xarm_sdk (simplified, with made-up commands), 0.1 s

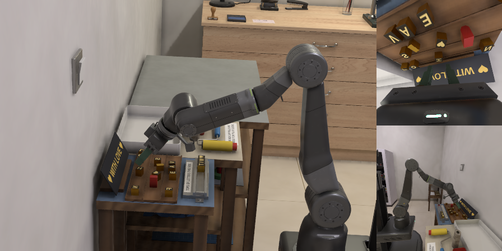R 620 -80 866, 56 -15 -82, 26 97 0, 33. Base. Camera 453 1638 1711, 2 -92 -39, -100 -4 4
arm.set_servo_cartesian([620.0, -79.9, 866.3, -179.8, 35.3, 165.1])
arm.set_gripper_position(255)
base.move(0.0, 0.0, 0.0)

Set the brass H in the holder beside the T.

arm.set_servo_cartesian([619.7, -80.3, 865.7, -179.8, 35.4, 165.0])
base.move(0.0, 0.2, 0.0)
